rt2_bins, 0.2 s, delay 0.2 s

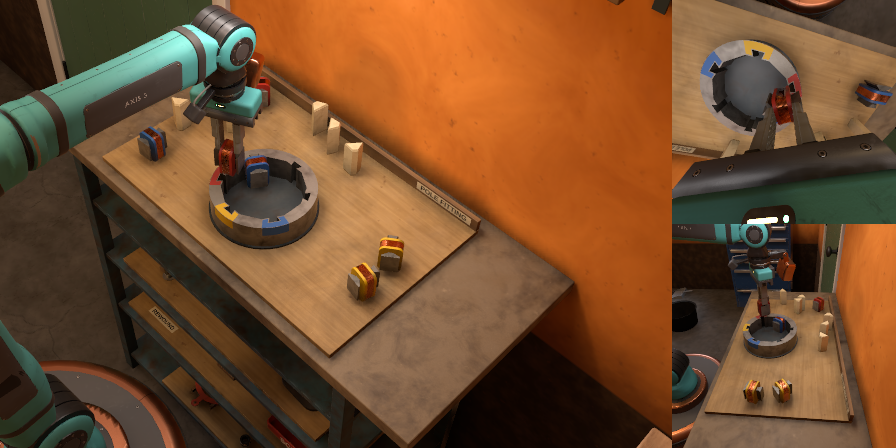R 508 164 151, 0 0 -100, -70 71 0, 24. Camera 119 -855 1197, 34 56 -76, 88 -47 5

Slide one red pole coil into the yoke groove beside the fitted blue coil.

0 128 128 128 128 128 129 255
